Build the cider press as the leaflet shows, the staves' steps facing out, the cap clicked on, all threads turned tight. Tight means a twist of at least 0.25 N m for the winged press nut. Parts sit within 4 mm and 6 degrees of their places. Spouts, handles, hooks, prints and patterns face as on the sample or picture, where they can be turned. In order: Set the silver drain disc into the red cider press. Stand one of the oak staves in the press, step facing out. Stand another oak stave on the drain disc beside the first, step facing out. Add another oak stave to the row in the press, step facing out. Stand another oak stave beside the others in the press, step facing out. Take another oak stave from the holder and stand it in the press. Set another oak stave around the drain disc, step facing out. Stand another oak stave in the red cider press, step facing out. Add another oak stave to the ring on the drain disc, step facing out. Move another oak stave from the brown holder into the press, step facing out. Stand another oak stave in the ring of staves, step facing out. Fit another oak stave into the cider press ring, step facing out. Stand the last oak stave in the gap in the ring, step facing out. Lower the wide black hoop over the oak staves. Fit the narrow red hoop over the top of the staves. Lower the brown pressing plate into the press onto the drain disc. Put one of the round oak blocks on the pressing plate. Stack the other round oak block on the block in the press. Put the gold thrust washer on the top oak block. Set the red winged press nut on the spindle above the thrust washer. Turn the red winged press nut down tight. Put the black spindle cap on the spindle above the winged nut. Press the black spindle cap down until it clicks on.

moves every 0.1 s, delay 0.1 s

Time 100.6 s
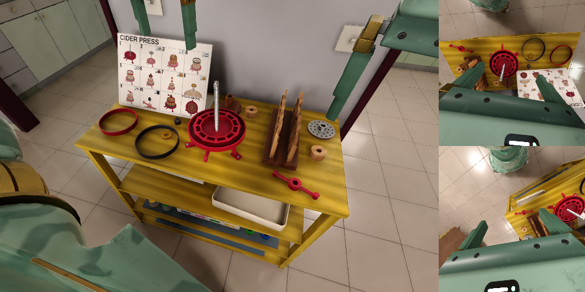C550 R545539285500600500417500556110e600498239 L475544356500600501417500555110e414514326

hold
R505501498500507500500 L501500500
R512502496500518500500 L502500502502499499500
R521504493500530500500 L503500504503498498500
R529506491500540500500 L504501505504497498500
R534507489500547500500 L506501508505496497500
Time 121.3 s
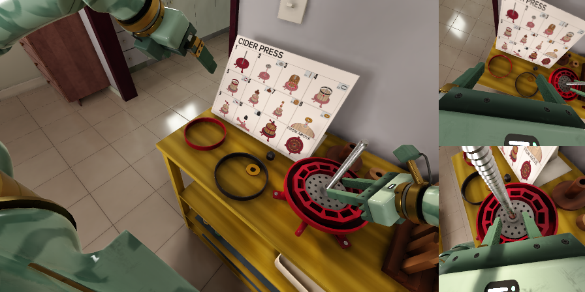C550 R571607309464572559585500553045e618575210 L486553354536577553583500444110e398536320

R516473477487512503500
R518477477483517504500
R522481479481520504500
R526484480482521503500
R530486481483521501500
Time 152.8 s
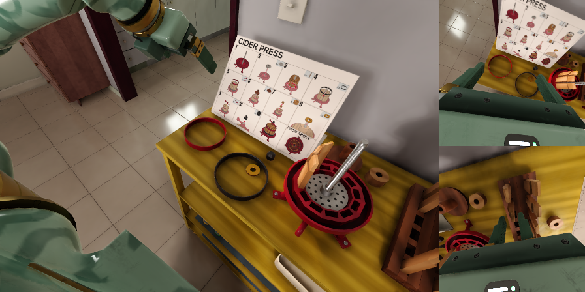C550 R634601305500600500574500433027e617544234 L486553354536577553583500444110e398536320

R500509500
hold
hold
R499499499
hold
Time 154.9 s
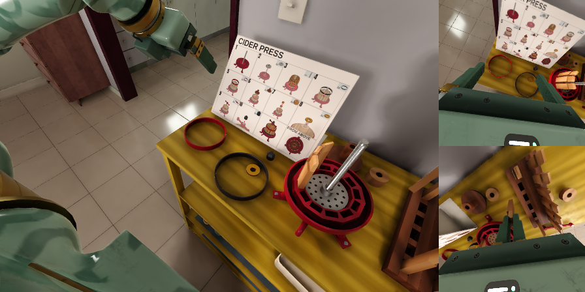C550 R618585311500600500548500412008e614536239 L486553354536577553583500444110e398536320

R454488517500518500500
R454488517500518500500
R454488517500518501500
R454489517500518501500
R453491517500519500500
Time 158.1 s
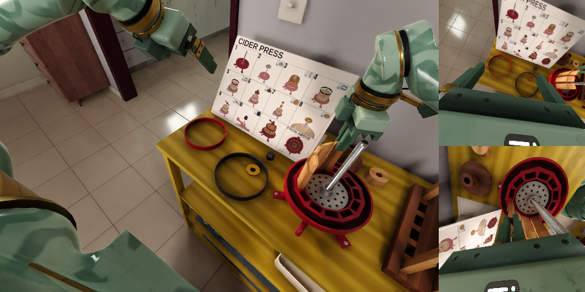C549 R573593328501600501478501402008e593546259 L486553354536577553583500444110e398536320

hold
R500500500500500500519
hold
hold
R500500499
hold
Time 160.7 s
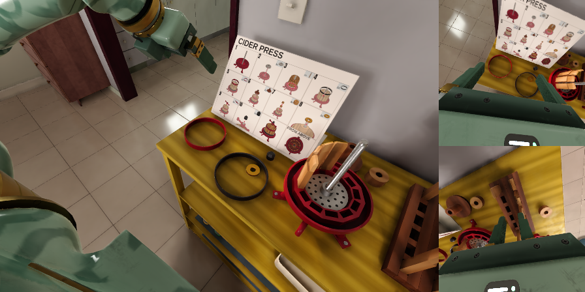C550 R640586297500600500565500424027e620535228 L486553354536577553583500444110e398536320

R510526496500490499500
R503518499500496499500
R499509499
R499503499
R500500500
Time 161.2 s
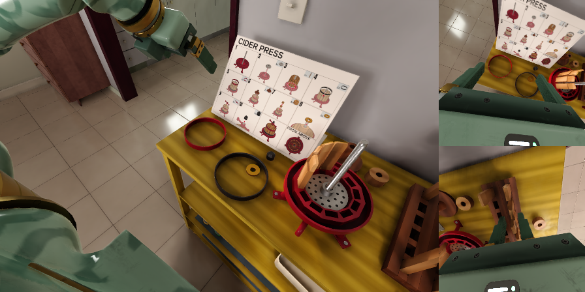C550 R644597295500600500574500433027e621540227 L486553354536577553583500444110e398536320

hold
hold
hold
R499505500
R499511500
R499516500
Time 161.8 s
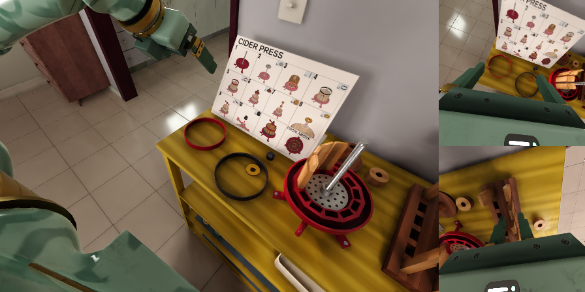C550 R644598295500600500574500433027e621541227 L486553354536577553583500444110e398536320

R500518500
R500514499
R499509499
R499504500
R500501500
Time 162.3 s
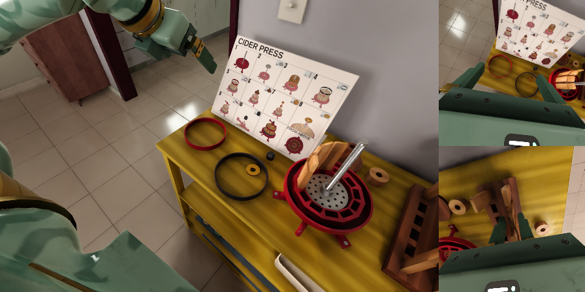C550 R644605295500600500574499433027e621545227 L486553354536577553583500444110e398536320

hold
hold
R500499499500500500474
hold
hold
hold
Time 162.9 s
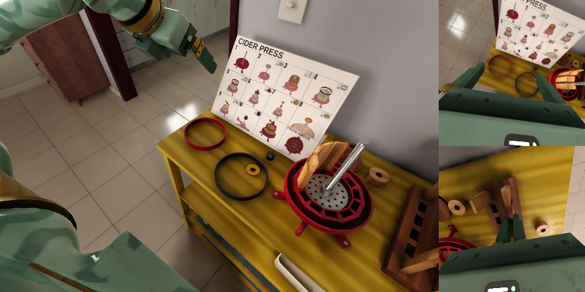C550 R644606295500600500574499433008e621545227 L486553354536577553583500444110e398536320

R500496500
R500489500
R499477500500504500500
R498465500500510500500
R489462504500518500500
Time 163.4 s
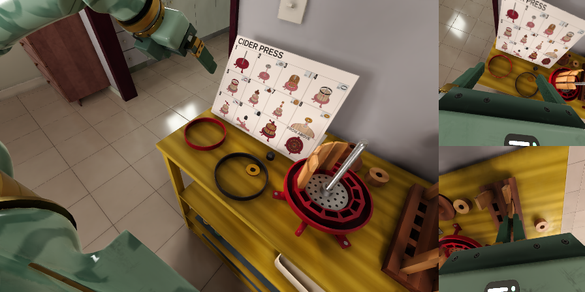C550 R644597295500600500569500428008e621540227 L486553354536577553583500444110e398536320

R473468511500525501500
R460476517499528501500
R454481520499528500500
R453485521500527500500
R453487521500526501500e488502521
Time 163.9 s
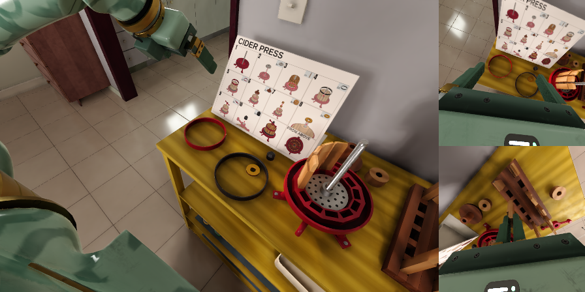C550 R627585303501600500532499405008e619536231 L486553354536577553583500444110e398536320

R452487521500526501500
R453488520500527501500
R452488520500527500500
R452488521499526500500
R452490522499527500500
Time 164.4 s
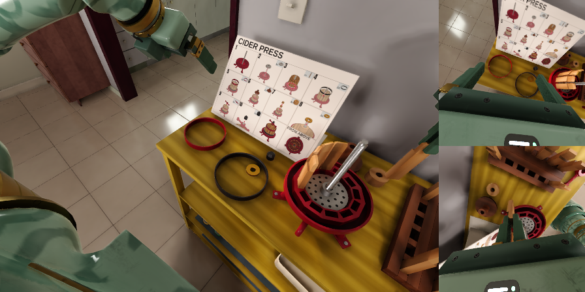C550 R601578315500600500483500401008e611536243 L486553354536577553583500444110e398536320

R452493521500530501500
R460502518501529501500
R474516512500527500500
R486523506500520500500
R495520502500511500500
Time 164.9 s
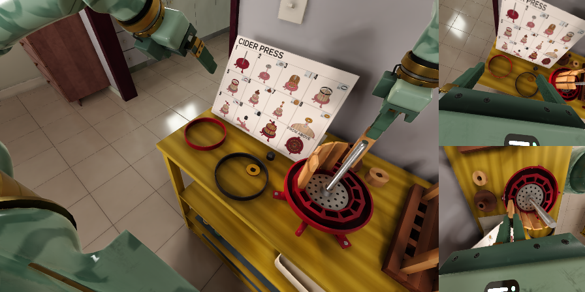C550 R581581324500600499437500422008e599538255 L486553354536577553583500444110e398536320

R499512499
R500505499e502501498
Re501499499
R500500500
hold
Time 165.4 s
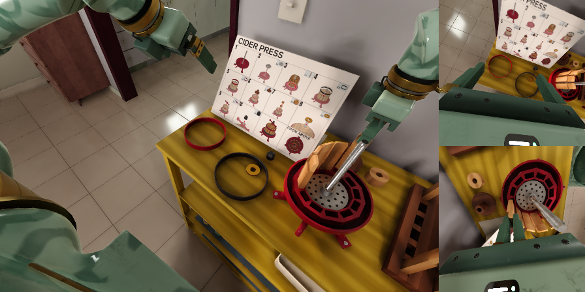C550 R581585325500600500432500426008e598541255 L485553354536577553583500444110e398536320

hold
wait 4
R499502496501501500500
R498504494501501499500
R498504496
R498504499
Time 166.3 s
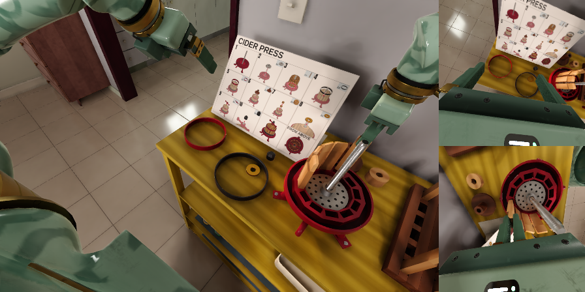C550 R580586323501600501432501427008e599543254 L486553354536577553583500444110e398536320

R498505500
R499507501
R500509500
R500510499
R501509499
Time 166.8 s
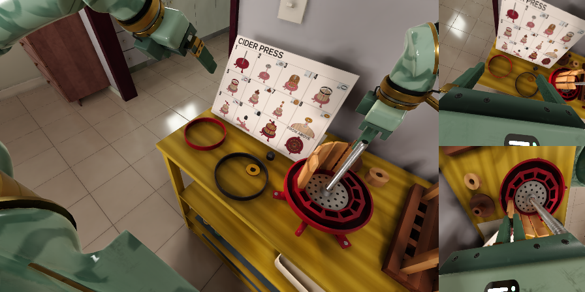C550 R580590324501600500432501427008e599545255 L486553354536577553583500444110e398536320

R500507499
R500504499
hold
hold
hold
R500500500500500500519
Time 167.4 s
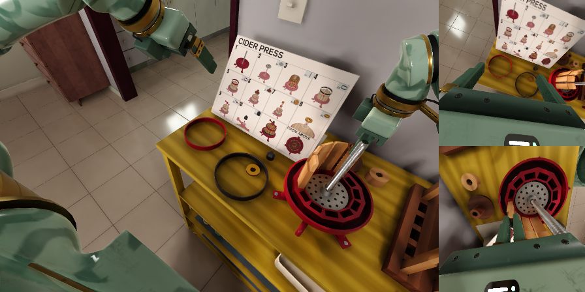C550 R580593323501600500432501427008e599547254 L486553354536577553583500444110e398536320

hold
hold
hold
hold
hold
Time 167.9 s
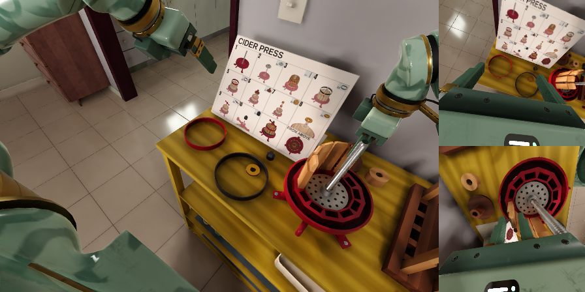C550 R580593323501600500432501427027e599547254 L486553354536577553583500444110e398536320

hold
hold
hold
R500498499
R500492499
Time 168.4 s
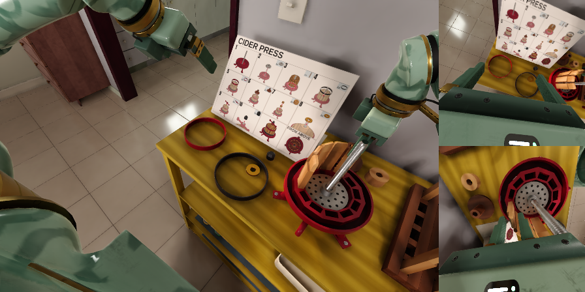C550 R580593323501600500432501427027e599547254 L486553354536577553583500444110e398536320

R500484499500498500500
R500473499500492500500
R502466495500484500500
R508473480500474500500
R514486464500468500500
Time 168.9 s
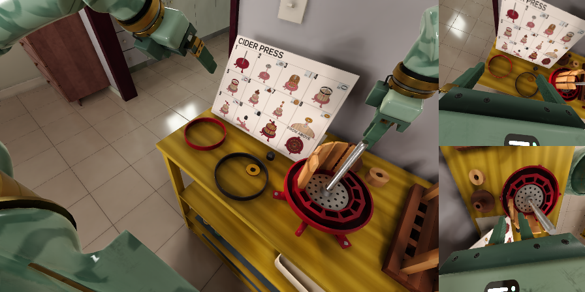C550 R581581322501600501446501416027e600540254 L486553354536577553583500444110e398536320

R519496455500466500500
R520502452500467500500
R520505452499469500500
R520506452499469500500
R520507452499469500500
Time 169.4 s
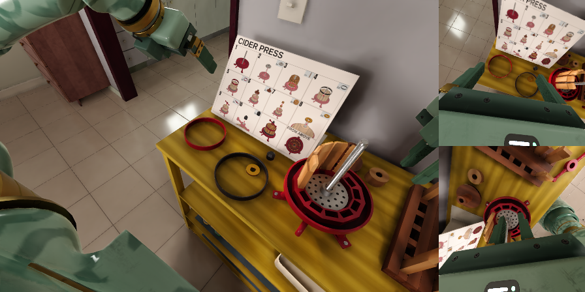C550 R591581298501600501502501400027e617537234 L486553354536577553583500444110e398536320

R520508452499468500500
R519511453499467500500
R517516456499467500500
R512523469500470500500
R507528483500475501500
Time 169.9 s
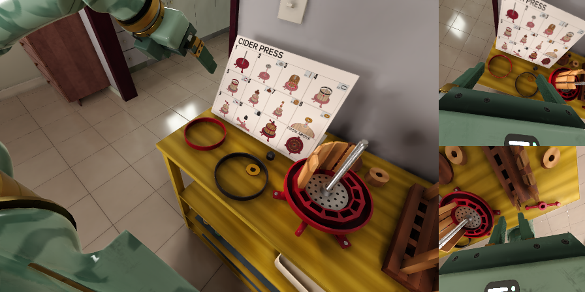C549 R600587275501600500558500419027e627537209 L486553354536577553583500444110e398536320

R503525494499484500500
R501517498499493500500
R499508500500498500500
R499503499
hold
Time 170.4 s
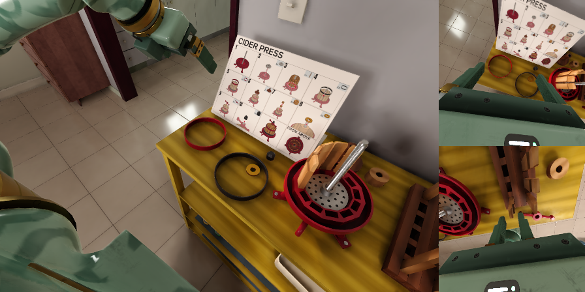C550 R602597272500600500574500433027e628542204 L486553354536577553583500444110e398536320

R500500500
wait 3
R500505501
R500511502
R501515502
R501517501
